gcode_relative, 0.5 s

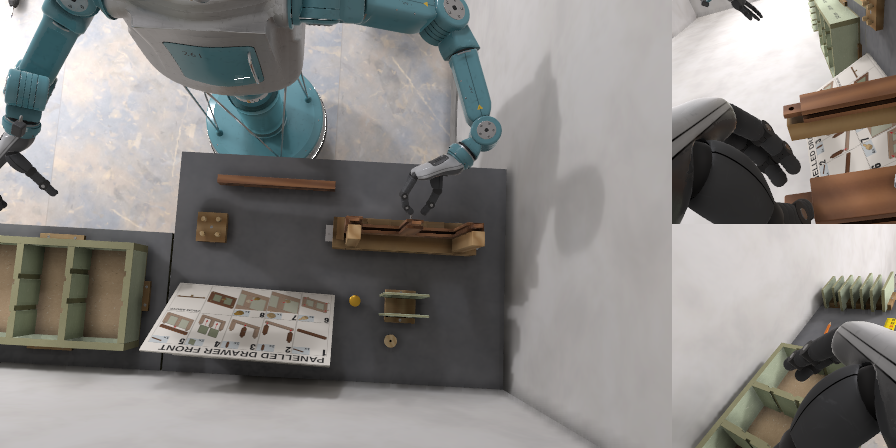R 486 -339 1165, 78 29 -55, 26 -96 -13, 96, tips 15 -12 123, 21 106 124, 4 106 125. L 446 481 1034, 90 -16 -41, 2 95 -32, 22, tips 16 -30 123, 23 -67 124, 6 -67 124. Base. Camera 637 298 2244, -12 0 -99, -5 100 0

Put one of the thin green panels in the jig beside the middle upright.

T2 G91 G1 X50.7 Y9.0 Z55.4 A-22.4 B-1.6 C18.0 S14.0
T2 M100 (thumb) -0.2 -2.5 0.2
T2 M100 (index) -0.1 2.2 0.2
T2 M100 (middle) 0.0 2.3 0.1
